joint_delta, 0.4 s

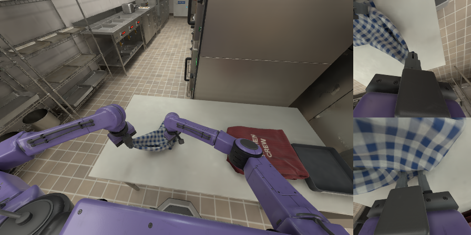R joints 66 -1 93 65 -83 -100 46, 488 85 16, 0 0 -100, 78 -63 0, 30. L joints 69 81 109 137 -58 -110 -34, 358 271 172, 0 -1 -100, -83 56 0, 2. Torso joints 829. Base. Head 8 50. Camera 127 11 691, 64 9 -77, 14 -99 0

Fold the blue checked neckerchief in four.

R499496499494498504498494 L500499500500501499501498 B500500500
